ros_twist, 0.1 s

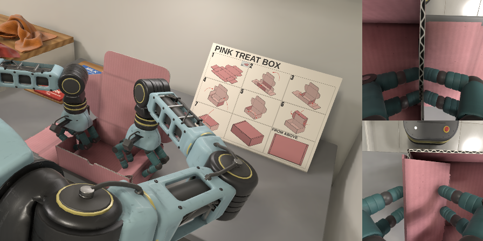R 461 -78 47, -15 3 -99, -4 100 4, 42, tips 19 -30 114, 19 28 116, -19 34 117, -19 -32 116. L 479 136 13, 1 0 -100, -1 100 0, 0, tips 18 5 109, 19 -9 109, -19 -7 107, -19 7 107. Base. Camera -106 -411 633, 78 32 -54, 44 -89 11

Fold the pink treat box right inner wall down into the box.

right_twist: {linear: {x: 0.000, y: 0.000, z: 0.000}, angular: {x: 0.00, y: 0.00, z: 0.00}}
right_gripper: {position: 0.042}
right_thumb: {thumb_x: 0.000, thumb_y: 0.000, thumb_z: 0.000}
right_index: {index_x: 0.000, index_y: 0.000, index_z: 0.000}
right_middle: {middle_x: 0.000, middle_y: 0.000, middle_z: 0.000}
right_ring: {ring_x: 0.000, ring_y: 0.000, ring_z: 0.000}
left_twist: {linear: {x: 0.000, y: 0.000, z: 0.000}, angular: {x: 0.00, y: 0.00, z: 0.00}}
left_gripper: {position: 0.000}
left_thumb: {thumb_x: 0.000, thumb_y: 0.000, thumb_z: 0.000}
left_index: {index_x: 0.000, index_y: 0.000, index_z: 0.000}
left_middle: {middle_x: 0.000, middle_y: 0.000, middle_z: 0.000}
left_ring: {ring_x: 0.000, ring_y: 0.000, ring_z: 0.000}
cmd_vel: {linear: {x: 0.000, y: 0.000}, angular: {z: 0.00}}
